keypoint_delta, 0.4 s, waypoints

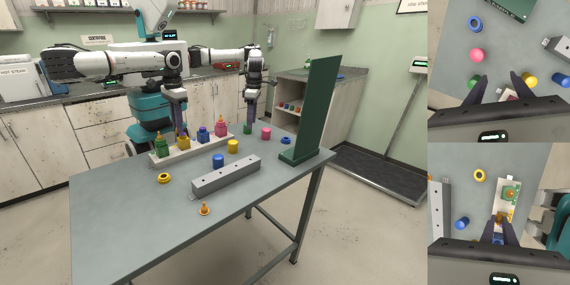R -156 341 736, 0 100 -1, -59 0 81, 21. L 162 384 858, -1 100 -1, -36 -1 -93, 66. Base. Camera 485, -2 49 87, 100 3 0

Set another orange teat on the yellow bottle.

R509512528497499505503499497 L577522529519500497484499506 B500500500
